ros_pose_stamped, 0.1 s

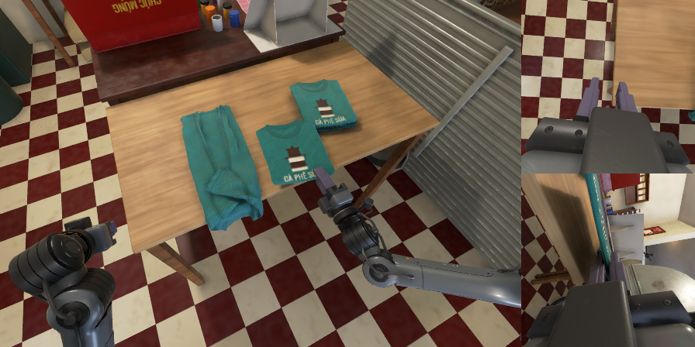R 499 -344 835, 100 -4 0, 0 0 100, 10. L 556 223 882, 57 -2 -82, -10 -99 -5, 28. Base. Head -25 58. Camera 223 -29 1446, 48 -22 -85, -42 -91 0
right_pose: {position: {x: 0.4993, y: -0.3438, z: 0.8353}, orientation: {x: 0.512, y: 0.489, z: 0.489, w: 0.510}}
right_gripper: {position: 0.0105}
left_pose: {position: {x: 0.5556, y: 0.2231, z: 0.8823}, orientation: {x: -0.952, y: 0.056, z: -0.301, w: 0.009}}
left_gripper: {position: 0.0285}
base: {forward: 0.0000, left: 0.0000, turn_left: 0.000}
head: {pan: -0.436, tilt: 1.011}

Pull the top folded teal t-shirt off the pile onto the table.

right_pose: {position: {x: 0.4939, y: -0.3413, z: 0.8273}, orientation: {x: 0.511, y: 0.488, z: 0.490, w: 0.510}}
right_gripper: {position: 0.0000}
left_pose: {position: {x: 0.5554, y: 0.2232, z: 0.8825}, orientation: {x: -0.952, y: 0.056, z: -0.301, w: 0.009}}
